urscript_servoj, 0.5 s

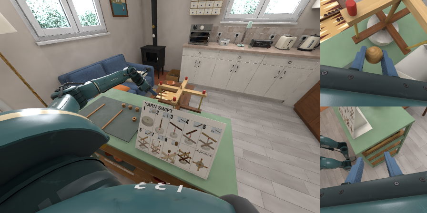R joints 65 64 -44 65 -62 99 -76, 500 -405 346, 12 73 -68, 99 -16 0, 48. L joints 57 64 -55 72 -81 57 -39, 593 427 228, 53 -37 -76, -57 -82 0, 34. Torso joints 434. Base. Head 34 40. Camera 100 47 622, 64 43 -64, 56 -83 0
servoj([1.1424, 1.1240, -0.7721, 1.1259, -1.0820, 1.7286, -1.3321]) # right
rq_move(145) # right
servoj([0.9987, 1.1211, -0.9517, 1.2545, -1.4111, 0.9991, -0.6740]) # left
rq_move(177) # left
set_torso([0.434])
set_base([0.000, 0.000, 0.0000])
set_head([0.5901, 0.6988])

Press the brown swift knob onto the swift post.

servoj([1.1422, 1.1236, -0.7720, 1.1246, -1.0817, 1.7289, -1.3329]) # right
servoj([1.2282, 0.8651, -1.0059, 1.1487, -1.6010, 1.1023, -0.4641]) # left
rq_move(255) # left
set_head([0.5887, 0.6987])
